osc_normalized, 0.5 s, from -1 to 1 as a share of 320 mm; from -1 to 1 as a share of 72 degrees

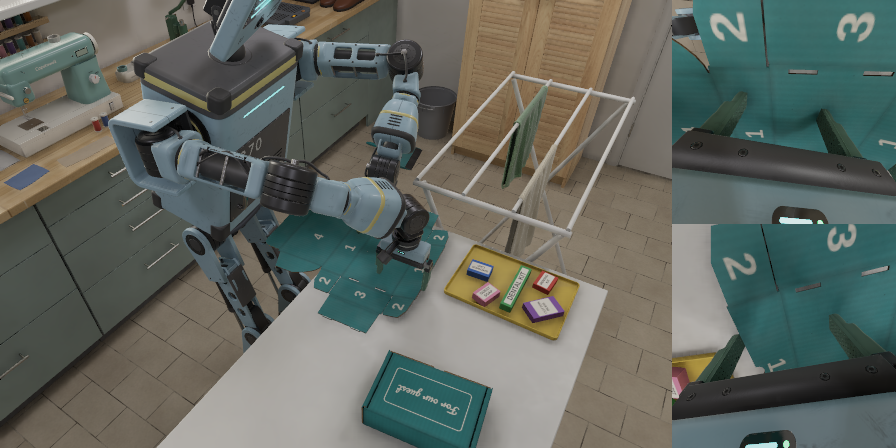R 522 -57 31, -3 0 -100, -100 0 3, 110. L 389 62 16, -4 -17 -99, 98 -22 0, 91. Base. Camera 841 -916 998, -38 65 -66, 88 48 -4

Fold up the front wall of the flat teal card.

[-0.080, -0.001, 0.114, 0.049, 0.084, -0.009, -0.76, 0.000, 0.000, 0.000, 0.000, 0.000, 0.000, -0.65, 0.000, 0.000, 0.000]
